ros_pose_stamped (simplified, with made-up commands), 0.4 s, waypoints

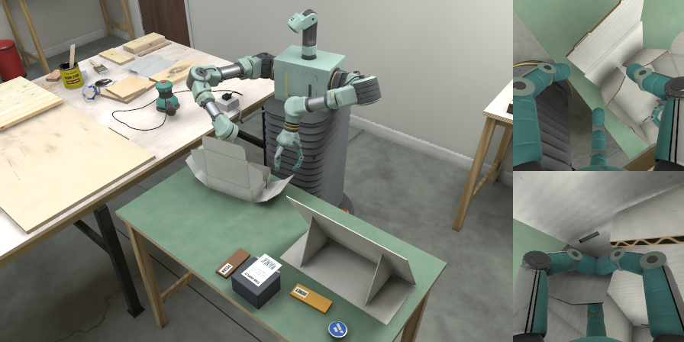R 578 -136 16, 31 -7 -95, -47 86 -21, 0, tips 0 -8 128, 5 1 127, -11 -1 138. L 465 119 127, 33 -4 -94, 94 -11 33, 74, tips 0 45 147, 39 -23 147, -39 -23 147. Base. Camera 1721 837 1236, -65 -44 -62, -53 85 -4
right_pose: {position: {x: 0.5781, y: -0.1355, z: 0.0159}, orientation: {x: -0.258, y: 0.953, z: -0.073, w: 0.141}}
right_gripper: {position: 0.0002}
right_thumb: {thumb_x: 0.0000, thumb_y: -0.0085, thumb_z: 0.1276}
right_index: {index_x: 0.0048, index_y: 0.0011, index_z: 0.1273}
right_middle: {middle_x: -0.0109, middle_y: -0.0006, middle_z: 0.1380}
left_pose: {position: {x: 0.4650, y: 0.1193, z: 0.1268}, orientation: {x: 0.737, y: 0.655, z: 0.112, w: 0.125}}
left_gripper: {position: 0.0743}
left_thumb: {thumb_x: 0.0000, thumb_y: 0.0450, thumb_z: 0.1468}
left_index: {index_x: 0.0393, index_y: -0.0227, index_z: 0.1466}
left_middle: {middle_x: -0.0391, middle_y: -0.0226, middle_z: 0.1470}
base: {forward: 0.0000, left: 0.0000, turn_left: 0.000}

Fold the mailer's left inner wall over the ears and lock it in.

right_pose: {position: {x: 0.5760, y: -0.1381, z: 0.0077}, orientation: {x: -0.256, y: 0.955, z: -0.074, w: 0.133}}
right_gripper: {position: 0.0132}
right_thumb: {thumb_x: 0.0000, thumb_y: 0.0048, thumb_z: 0.1191}
right_index: {index_x: -0.0112, index_y: -0.0069, index_z: 0.1117}
right_middle: {middle_x: 0.0234, middle_y: -0.0133, middle_z: 0.1008}
left_pose: {position: {x: 0.4884, y: 0.1723, z: 0.1417}, orientation: {x: 0.870, y: 0.460, z: 0.114, w: 0.134}}
left_gripper: {position: 0.0740}
left_thumb: {thumb_x: 0.0000, thumb_y: 0.0456, thumb_z: 0.1468}
left_index: {index_x: 0.0397, index_y: -0.0230, index_z: 0.1472}
left_middle: {middle_x: -0.0388, middle_y: -0.0224, middle_z: 0.1470}
